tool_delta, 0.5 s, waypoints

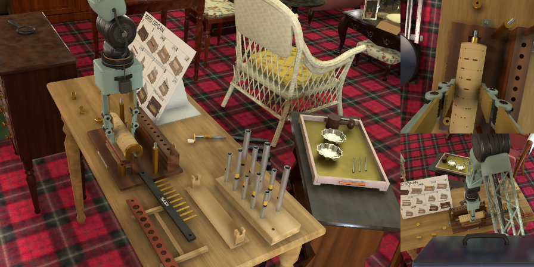R -195 773 1101, 0 100 0, 87 0 50, 50. Camera 1648, 4 57 82, 100 -7 0

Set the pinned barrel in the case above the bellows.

R500500505500500500514
